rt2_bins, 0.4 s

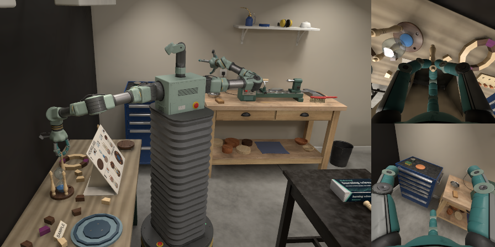R 385 -513 587, 96 -19 -19, -24 -92 -29, 142, tips 0 -82 147, 71 41 147, -71 41 147. L 145 723 198, 0 -1 -100, 95 33 -1, 9, tips 0 12 145, 11 -6 145, -11 -6 145. Base. Camera -1510 1016 1014, 76 -53 -37, -56 -83 4

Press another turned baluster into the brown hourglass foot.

0 128 128 128 128 128 128 0 128 128 128 128 128 128 128 128 128 93 157 116 128 127 120 231 128 128 128 128 128 128 128 128 128 128 128 128
